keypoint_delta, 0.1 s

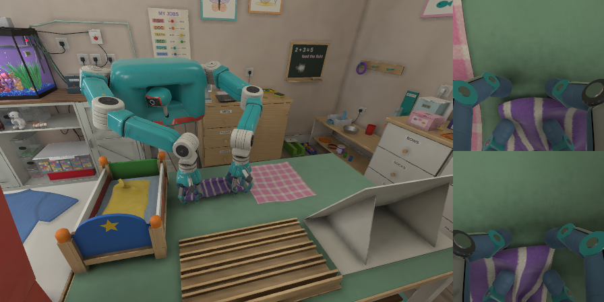R -121 530 580, 0 100 0, -88 0 48, 42, tips 0 -28 123, 27 0 123, 0 27 123, -27 0 123. L 62 530 635, 0 100 0, -48 0 -87, 41, tips 0 27 123, 28 0 123, 0 -27 123, -27 0 123. Base. Camera 546, 1 50 87, 100 -3 0

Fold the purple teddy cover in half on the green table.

R500505500501501499501501500t500499500i500500500m500500500r500500500 L500505500497500496501501503t500500500i501500500m500500500r500500500 B500500500
